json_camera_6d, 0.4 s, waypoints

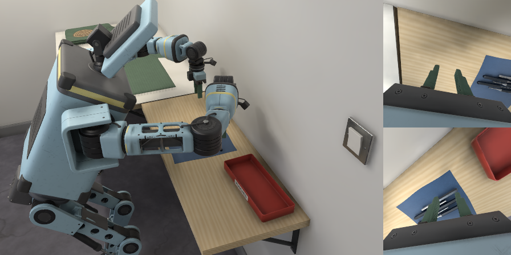R 127 16 1515, 4 83 55, -7 55 -83, 38. L 31 -160 1770, 5 83 55, 29 52 -81, 38. Base. Camera 936, -5 -83 -55
{"right": {"position": [0.127, 0.016, 1.515], "rotation": [0.996, 0.002, -0.084, -0.071, 0.551, -0.831], "gripper": 0.038}, "left": {"position": [0.031, -0.160, 1.770], "rotation": [0.956, -0.199, 0.214, 0.288, 0.515, -0.807], "gripper": 0.038}, "base": [0.000, 0.000, 0.000]}

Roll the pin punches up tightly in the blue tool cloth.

{"right": {"position": [0.179, 0.033, 1.530], "rotation": [0.962, -0.187, 0.197, 0.267, 0.518, -0.813], "gripper": 0.038}, "left": {"position": [0.127, -0.061, 1.678], "rotation": [0.955, -0.200, 0.217, 0.291, 0.515, -0.806], "gripper": 0.038}, "base": [0.000, 0.000, 0.000]}
